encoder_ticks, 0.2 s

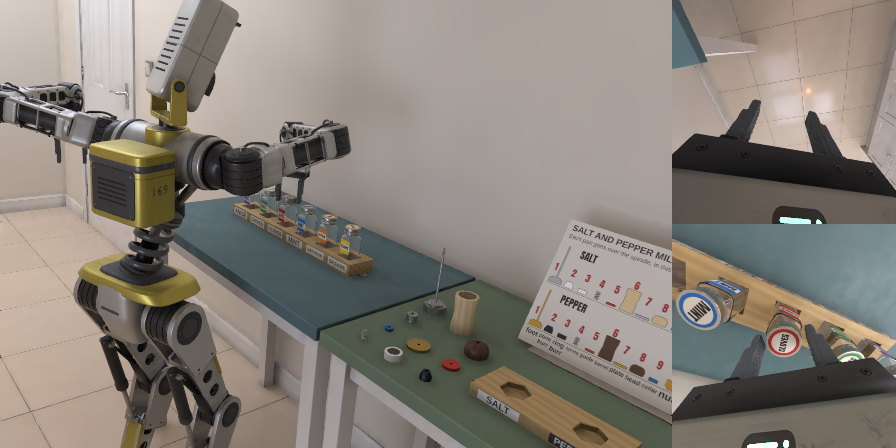R joints 100 15 -103 75 -78 82 -138, 506 -46 122, 0 0 -100, -29 96 0, 57. L joints 68 117 -68 99 -80 90 -148, 215 593 163, 0 0 -100, -74 67 0, 63. Torso joints 422. Base. Camera -984 -1035 644, 83 45 -32, 50 -86 10
3188,2219,876,2907,1161,2986,477,57,2821,3379,1271,3178,1137,3073,362,63,422,0,0,2048

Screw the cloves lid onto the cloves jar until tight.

3184,2221,883,2907,1156,2990,387,35,2821,3380,1272,3178,1137,3073,362,63,422,0,0,2048
